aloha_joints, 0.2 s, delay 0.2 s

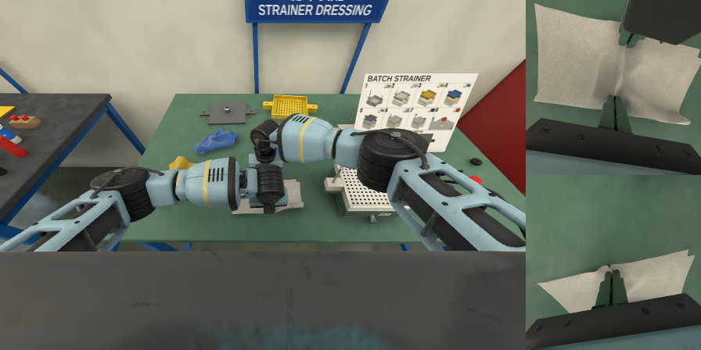R joints 95 3 -102 58 -88 77 53, 514 -10 15, -16 -1 -99, 5 -100 0, 2. L joints 80 11 -90 98 51 -88 91, 412 -17 15, 18 0 -98, 5 -100 1, 2. Torso joints 465. Base. Head 0 54. Camera 148 0 573, 58 0 -81, 0 -100 0
[1.400, 0.200, -1.572, 1.709, 0.892, -1.527, 1.580, 0.02, 1.659, 0.045, -1.780, 1.004, -1.528, 1.352, 0.917, 0.02, 0.465, 0.000, 0.000, 0.000, -0.001, 0.950]

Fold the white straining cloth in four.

[1.416, 0.205, -1.553, 1.735, 0.913, -1.558, 1.585, 0.00, 1.683, 0.061, -1.771, 1.041, -1.519, 1.374, 0.935, 0.02, 0.465, 0.000, 0.000, 0.000, -0.003, 0.950]
